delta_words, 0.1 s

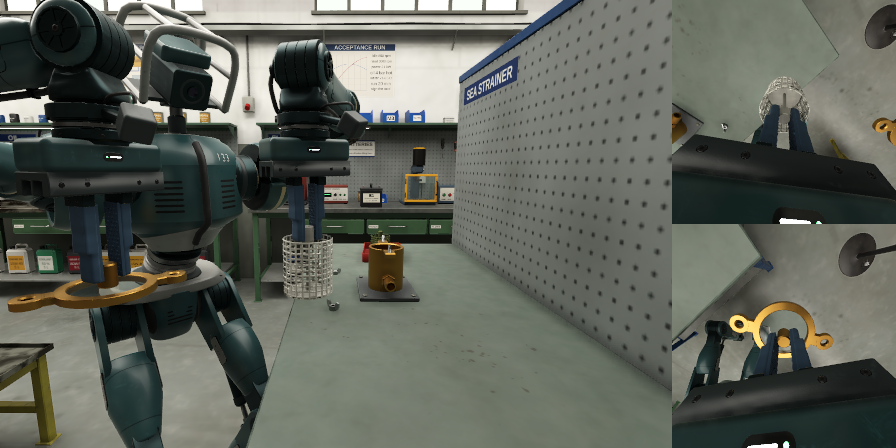R -228 98 346, -1 100 0, -39 -1 -92, 17. L -39 86 478, 1 100 0, -85 1 -53, 15. Base. Camera 315, 0 16 99, 100 0 0

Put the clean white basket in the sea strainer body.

R up 1 close 8 L up 19 away 7 tipaway 0 close 8 B500500500
